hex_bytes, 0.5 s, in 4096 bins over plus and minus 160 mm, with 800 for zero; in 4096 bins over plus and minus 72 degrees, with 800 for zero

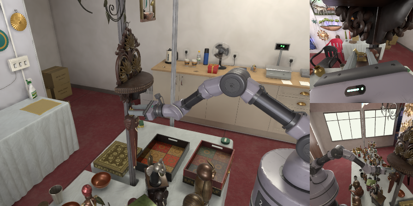R -125 553 1051, -88 20 43, 38 -24 89, 35. Camera 1914, 0 44 90, 100 1 0

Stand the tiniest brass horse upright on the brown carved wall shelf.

80781076E800800800BCB
